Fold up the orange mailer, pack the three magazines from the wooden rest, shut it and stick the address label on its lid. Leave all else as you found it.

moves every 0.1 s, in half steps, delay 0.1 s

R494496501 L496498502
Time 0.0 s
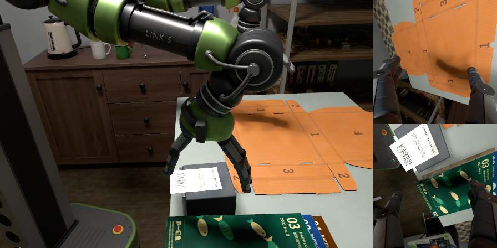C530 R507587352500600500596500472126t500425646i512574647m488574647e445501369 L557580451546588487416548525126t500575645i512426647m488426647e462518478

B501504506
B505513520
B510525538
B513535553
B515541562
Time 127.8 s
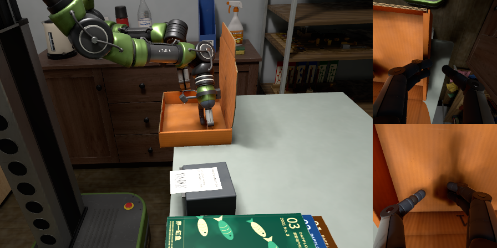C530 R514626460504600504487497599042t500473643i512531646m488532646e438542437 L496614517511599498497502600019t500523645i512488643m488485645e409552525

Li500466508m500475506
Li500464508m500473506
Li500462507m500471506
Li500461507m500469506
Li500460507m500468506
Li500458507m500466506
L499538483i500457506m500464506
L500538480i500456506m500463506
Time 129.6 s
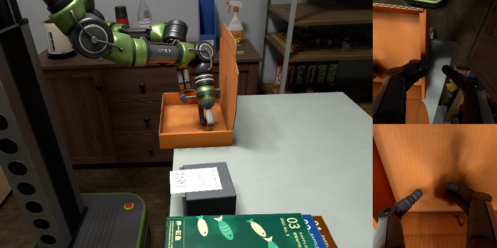C530 R514626460504600503487498599049t500466645i512532646m488532646e438542437 L496614516512599499497502600025t500523645i512482644m488479645e409552525

L501508497492500502500
R496524495 L501496497486500502500
Rt500506501 L503492492483500501500i500463500m500471501
Rt500511501i500502501 L503494488484500499500i500471499m500479500
Rt500513501 L503500488488500499500i500478500m500501500
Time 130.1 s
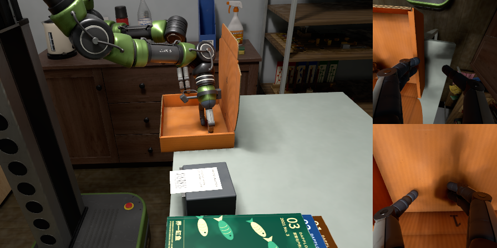C530 R515626459504600502487499599057t500458645i512532646m488533646e438542437 L496613516510599489498511599060t500523645i512444648m488446649e407552526

Rt500514501 Li500522501m500526499
Rt500514501 Li500535500m500530498
Rt500515500 Li500533498m500523497
Rt500516500 Li500519497
Li500509498m500505499
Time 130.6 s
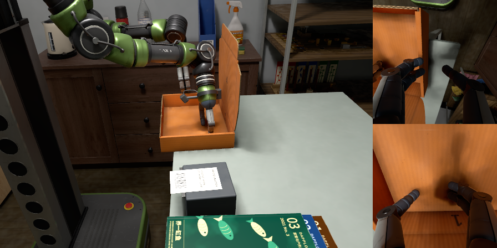C530 R515626458504600501487499599056t500460646i512534647m488533646e438542437 L496613516511598486498514599031t500523645i512474647m488476647e406552526

Rt500518499
Rt500519498i500499500 Li500502500
Rt500518498 L499502503
Rt500513499
Rt500507500
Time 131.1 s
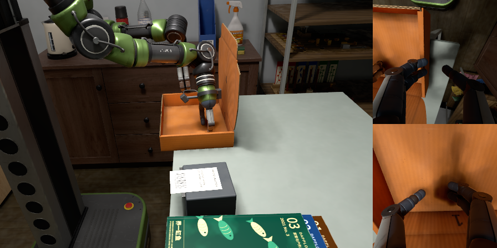C530 R515626459503600503487497599039t500476644i512533646m488533646e438542437 L495613516511598486498514599028t500523645i512478646m488478647e406552526

Rt500501501
Rt500496502
Rt500492503i500500501
Rt500489503
Rt500486503
Rt500484503i500501501
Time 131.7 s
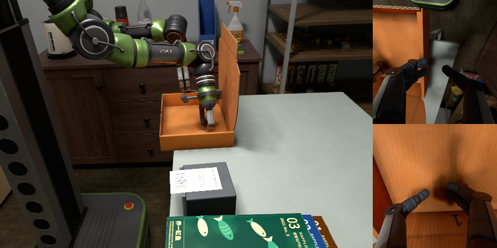C530 R515626460503600505487496599035t500479643i512531646m488533646e438542437 L495613516511598486498514599028t500523645i512478646m488478646e406552526

Rt500482503i500502501 L499500498
Rt500480504i500503501 L499500498
Rt500479504i500505501
Rt500477504
Rt500475503i500506501
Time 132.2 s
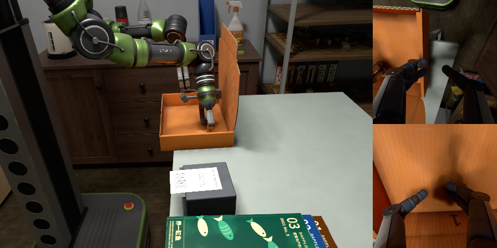C530 R515626460503600505487496599038t500476643i512530646m488533646e438542437 L495613516511598486498514599028t500523645i512478646m488478646e406552526

Rt500473503
Rt500472503i500505501
Rt500476502
Rt500481502i500499500
Rt500487501i500497499
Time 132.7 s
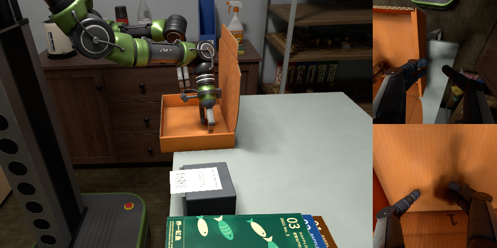C530 R515626460504600503487497599057t500460645i512536647m488533646e438542437 L495613516511598486498514599028t500523645i512478646m488478646e406552526

Rt500493502
Rt500499502
Rt500505502i500498500
Rt500509502
Rt500512501
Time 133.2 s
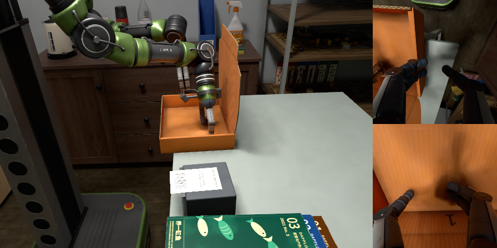C530 R515626460504600501487499599066t500449646i512533646m488533646e439542437 L495613516511598486498514599028t500523645i512478646m488478646e406552526

R490518493t500515501 L500500496
R491488495t500518500 L504500485502498499500
R490462498t500520500 L506498475504496500500
R491458500t500519499i500501500 L507496468
R495464498t500506498i500501500 L504494467504496500500
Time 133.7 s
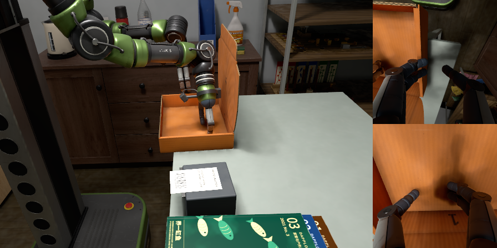C530 R514623459503600504487497599048t500467647i512532647m488533646e436544436 L496613514511599488496513599028t500523645i512478646m488478646e408552526

Rt500498499 L502496475504498500500
hold
Rt500496500
L499500498
R500500500
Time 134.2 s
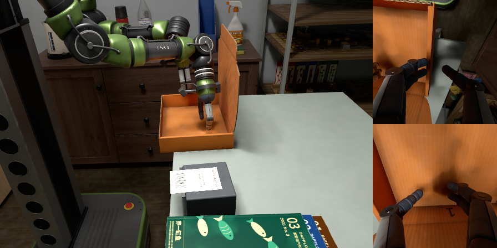C530 R514620459503600506487495599048t500467646i512533647m488533646e435544435 L497612510511599490495510599028t500523645i512478646m488478646e409552525

hold
hold
hold
R496498497 L496498497
hold
hold
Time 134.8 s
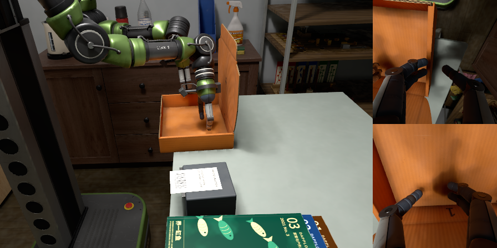C530 R514620459503600506487495599049t500466646i512533647m488533646e435544435 L497612510511599490495510599028t500523645i512478646m488478646e409552525

R497500499
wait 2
L498500501
L495502504
L494504507
L494508505
L495512503
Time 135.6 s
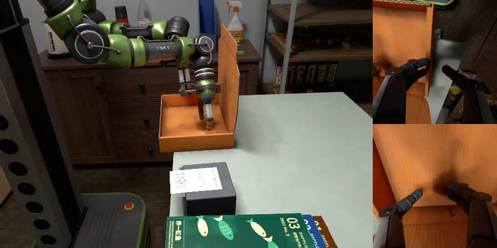C530 R514620459503600506487495599049t500466646i512533647m488533646e435544435 L496613511511599490495510599028t500523645i512478646m488478646e409552525

L497516499
L497516499
L497516499
hold
Li500499502
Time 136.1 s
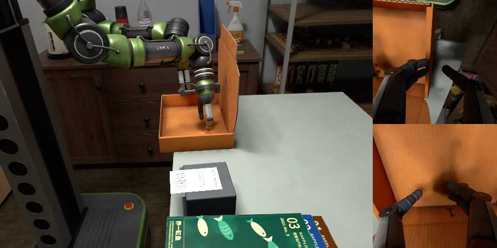C530 R513620459503600506487495599049t500466646i512533647m488533646e435544435 L496614510511599489495511599027t500523645i512479645m488478646e409552525

Li500498503
hold
Li500497504
L496516502
L496524502
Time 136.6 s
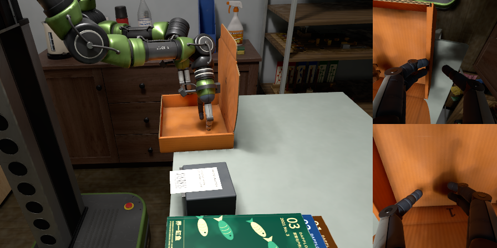C530 R513620459503600506487495599049t500466646i512533647m488533646e435544435 L496614510511599489495512599027t500523645i512479645m488478646e409552525

L496530502i500496504
L496536502
L497538504i500495505
L495538504i500494506
Li500493507
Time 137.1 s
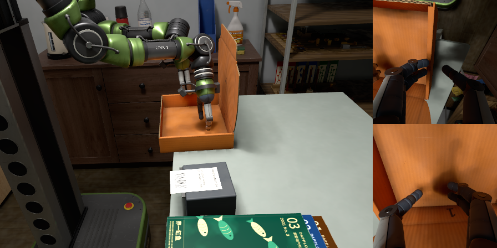C530 R513620459503600506487495599049t500466646i512533647m488533646e435544435 L496614510511599488496513599026t500523645i512481643m488478646e410552525

Li500492507
Li500491508
hold
R501496502 L495530504t500503500i500487508m500498500
R501476502 L495504504i500486508
R500454496502502499500t500503500i500497500m500497500 L489478501t500505500i500482508m500496500
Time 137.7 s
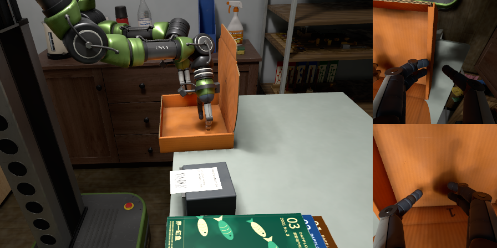C530 R513619459503600506487495599049t500466646i512533647m488533646e435544435 L496614510510599488495513599029t500525645i512480645m488477647e409552525

R491444462508512494500t500504499 L461464483506502499500i500481507m500496500
R474444422516524488500t500503500i500497500 L430448460505504496500i500497499
R461450388522534481500t500504500i500497500m500497500 L394458444505506497500t500504500i500504496m500496500
R454454374526538479500t500511498i500491499m500492499 L379474435505506497500t500502500i500508495m500498500
R455460371525540477500t500504500i500495500m500495500 L378496433507508497500t500505500i500501497m500495500
